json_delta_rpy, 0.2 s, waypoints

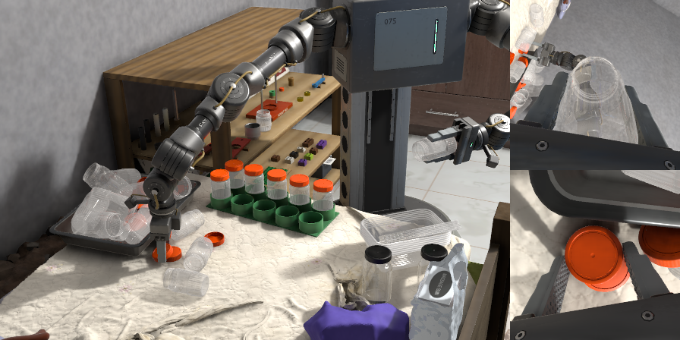R 392 -766 26, -11 -7 -99, -97 22 9, 56. L 491 -90 268, 24 -97 0, 21 6 98, 54. Base. Camera 1811 -758 923, -89 15 -44, 19 98 -5

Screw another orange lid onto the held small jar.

{"right": {"position": {"x": -0.1, "y": 0.3, "z": 0.5}, "grip": 0.41}, "left": {"position": {"x": -0.7, "y": 0.8, "z": 0.0}, "rotation": {"roll": 0.2, "pitch": 0.0, "yaw": 0.1}, "grip": 0.41}}
